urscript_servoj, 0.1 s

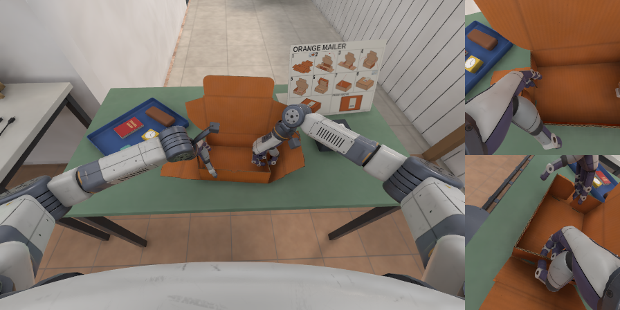R joints 53 35 -67 84 88 -74 -41, 496 -118 810, -22 -15 -96, 7 98 -17, 0, tips 17 35 106, 20 50 107, 6 46 63, -10 43 56, -22 42 50. L joints 45 39 -66 115 35 -79 95, 488 79 843, -12 -41 -91, -91 -31 26, 96, tips 16 21 118, 29 -116 118, 1 -113 121, -13 -116 117, -29 -112 97. Torso joints 703. Base. Head 0 55. Camera 121 -1 1404, 58 0 -81, 0 -100 0
servoj([0.9290, 0.6043, -1.1652, 1.4732, 1.5277, -1.2971, -0.7204]) # right
rq_move(255) # right
set_thumb([0.017, 0.035, 0.106]) # right
set_index([0.020, 0.050, 0.107]) # right
set_middle([0.006, 0.046, 0.063]) # right
set_ring([-0.010, 0.043, 0.056]) # right
set_little([-0.022, 0.042, 0.050]) # right
servoj([0.7803, 0.6828, -1.1514, 2.0121, 0.6081, -1.3747, 1.6612]) # left
rq_move(0) # left
set_thumb([0.016, 0.021, 0.118]) # left
set_index([0.029, -0.116, 0.118]) # left
set_middle([0.001, -0.113, 0.121]) # left
set_ring([-0.013, -0.116, 0.117]) # left
set_little([-0.029, -0.112, 0.097]) # left
set_torso([0.703])
set_base([0.000, 0.000, 0.0000])
set_head([0.0032, 0.9529])

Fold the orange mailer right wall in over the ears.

servoj([0.9275, 0.6019, -1.1698, 1.4705, 1.5180, -1.2922, -0.7181]) # right
set_thumb([0.022, 0.053, 0.095]) # right
set_index([0.022, 0.039, 0.099]) # right
set_middle([0.006, 0.045, 0.063]) # right
set_ring([-0.011, 0.043, 0.056]) # right
set_little([-0.021, 0.041, 0.051]) # right
servoj([0.7783, 0.6852, -1.1428, 1.9961, 0.6413, -1.3627, 1.6537]) # left
set_thumb([0.015, 0.021, 0.118]) # left
set_index([0.017, -0.122, 0.114]) # left
set_middle([0.009, -0.094, 0.124]) # left
set_ring([-0.013, -0.116, 0.116]) # left
set_little([-0.028, -0.112, 0.097]) # left
set_base([0.000, 0.000, 0.0002])
